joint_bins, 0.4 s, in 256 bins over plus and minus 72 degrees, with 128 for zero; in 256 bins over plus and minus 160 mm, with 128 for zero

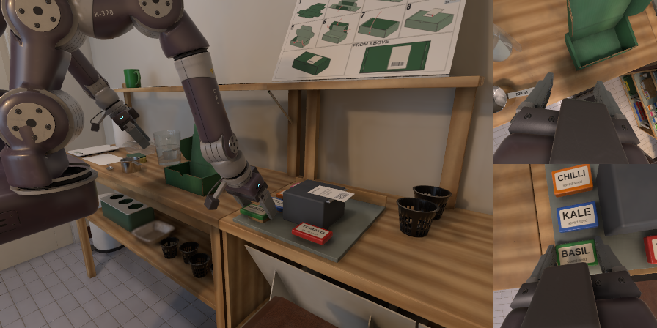R joints 30 13 55 97 -47 -23 19, 446 -336 831, 57 1 -82, 2 -100 0, 74. L joints 4 -19 54 111 76 19 -105, 415 141 957, 48 -28 -83, -51 -86 0, 80. Torso joints 667. Base. Camera -69 -756 1134, 72 64 -27, 66 -75 -3

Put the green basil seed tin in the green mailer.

120 115 121 141 128 134 136 189 128 128 128 128 128 128 128 218 128 128 128 128
